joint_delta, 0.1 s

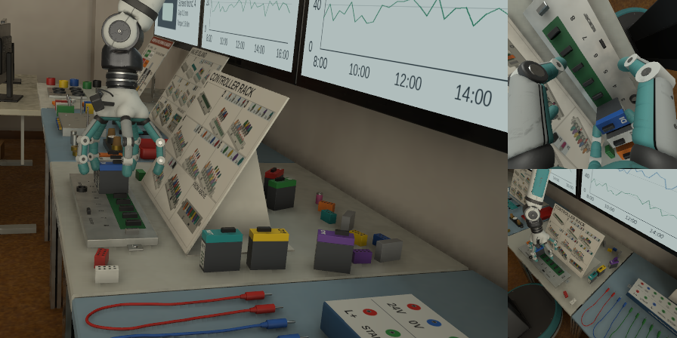R joints -3 78 130 22 -29 -110, 260 -34 863, 0 -18 -98, -7 98 -18, 127, tips 0 -71 147, 68 -22 147, 34 63 146, -34 63 146, -68 -22 147. Torso joints 983. Base. Camera 124 -1185 1160, 32 92 -24, 95 -31 9

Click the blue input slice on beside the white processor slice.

R507498500496501499483t500500500i500500500m484481499r510489500l500500500 B500500500
